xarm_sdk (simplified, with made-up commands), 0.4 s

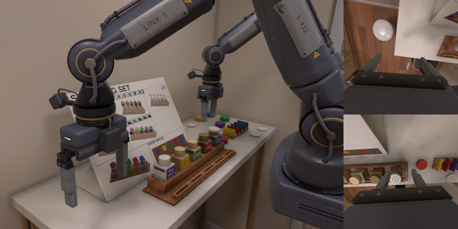R 447 -70 134, -1 0 -100, -2 -100 0, 60. L 397 515 158, 0 0 -100, 0 -100 0, 110. Base. Camera 59 808 427, 51 -81 -29, -84 -54 3
right.set_servo_cartesian([447.4, -70.3, 133.7, 180.0, 0.3, -1.3])
right.set_gripper_position(465)
left.set_servo_cartesian([397.2, 515.4, 157.8, 180.0, 0.1, 0.0])
left.set_gripper_position(850)
base.move(0.0, 0.0, 0.0)

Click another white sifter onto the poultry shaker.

right.set_servo_cartesian([531.4, -125.1, 106.9, 179.9, 0.3, 7.7])
left.set_servo_cartesian([398.1, 515.4, 157.4, 180.0, 0.1, 0.0])
base.move(0.2, -0.1, 0.0)
